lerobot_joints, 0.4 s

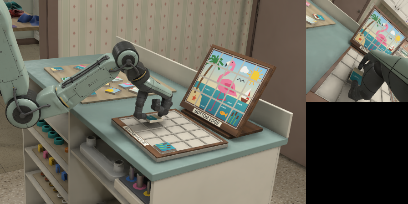R joints -2 9 117 12 -91 -16, 584 81 38, -1 0 -100, 92 39 0, 27, tips 23 25 130, 22 87 131, 8 54 76, -14 52 68. Torso joints 638. Base. Camera 376 -1286 611, 14 93 -35, 99 -12 7
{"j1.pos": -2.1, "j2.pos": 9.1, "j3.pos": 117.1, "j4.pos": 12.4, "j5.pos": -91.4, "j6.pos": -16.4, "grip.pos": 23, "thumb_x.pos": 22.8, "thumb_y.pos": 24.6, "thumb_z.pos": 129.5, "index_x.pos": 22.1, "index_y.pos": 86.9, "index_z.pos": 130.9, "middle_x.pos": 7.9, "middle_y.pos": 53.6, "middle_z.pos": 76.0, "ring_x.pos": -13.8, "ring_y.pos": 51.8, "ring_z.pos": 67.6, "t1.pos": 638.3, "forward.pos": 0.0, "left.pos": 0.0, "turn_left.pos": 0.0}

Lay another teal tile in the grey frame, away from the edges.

{"j1.pos": -2.0, "j2.pos": 9.0, "j3.pos": 117.1, "j4.pos": 12.2, "j5.pos": -91.1, "j6.pos": -16.6, "grip.pos": 10, "thumb_x.pos": 23.3, "thumb_y.pos": 36.7, "thumb_z.pos": 125.6, "index_x.pos": 24.0, "index_y.pos": 75.0, "index_z.pos": 126.2, "middle_x.pos": 7.9, "middle_y.pos": 53.6, "middle_z.pos": 75.9, "ring_x.pos": -13.8, "ring_y.pos": 51.8, "ring_z.pos": 67.5, "t1.pos": 638.3, "forward.pos": 0.1, "left.pos": 0.0, "turn_left.pos": 0.0}
